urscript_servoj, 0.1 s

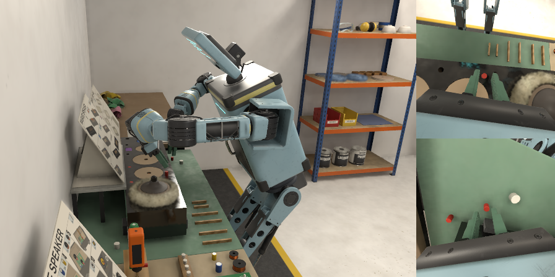R joints 98 90 -106 133 65 -59 18, 314 -385 46, 11 8 -99, -50 87 1, 27. L joints 118 19 -101 89 122 -96 61, 408 73 188, -53 6 -85, 12 99 0, 27. Torso joints 426. Base. Camera 592 1536 835, -23 -91 -34, -97 23 3
servoj([1.7078, 1.5776, -1.8414, 2.3151, 1.1329, -1.0329, 0.3142]) # right
rq_move(192) # right
servoj([2.0599, 0.3312, -1.7587, 1.5471, 2.1287, -1.6740, 1.0719]) # left
rq_move(192) # left
set_torso([0.426])
set_base([0.000, 0.000, 0.0000])

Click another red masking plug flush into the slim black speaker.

servoj([2.0960, 0.3825, -1.7570, 1.6848, 2.0296, -1.5647, 1.1717]) # left
